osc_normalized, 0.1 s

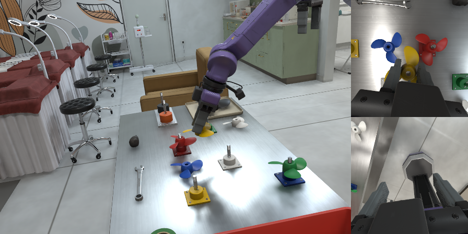R 417 77 1188, 0 0 -100, 0 -100 0, 94. L 526 575 977, 31 29 -91, 69 -72 0, 34. Camera -35 1147 1337, 70 -61 -37, -69 -72 -12

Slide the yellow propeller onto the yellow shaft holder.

[0.000, 0.000, 0.000, 0.000, 0.000, 0.000, -1.00, -0.083, 0.113, -0.007, 0.003, 0.006, -0.065, 0.39]
